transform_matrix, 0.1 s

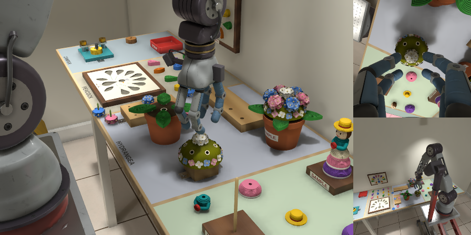R 652 145 135, 1 1 -100, 86 51 1, 38, tips 19 -27 147, 18 27 147, -18 27 147, -18 -27 146. Base. Camera 304 -577 585, 33 81 -48, 92 -39 -4
matrix: -0.510 0.860 0.008 0.652 0.860 0.509 0.014 0.145 0.008 0.014 -1.000 0.135; gripper: 0.038; thumb: 0.019 -0.027 0.147; index: 0.018 0.027 0.147; middle: -0.018 0.027 0.147; ring: -0.018 -0.027 0.146
base: 0.000 0.000 0.000

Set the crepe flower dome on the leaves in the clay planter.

matrix: -0.510 0.860 0.009 0.652 0.860 0.510 0.005 0.146 -0.001 0.011 -1.000 0.116; gripper: 0.028; thumb: 0.019 -0.022 0.146; index: 0.018 0.020 0.145; middle: -0.018 0.021 0.145; ring: -0.018 -0.022 0.145
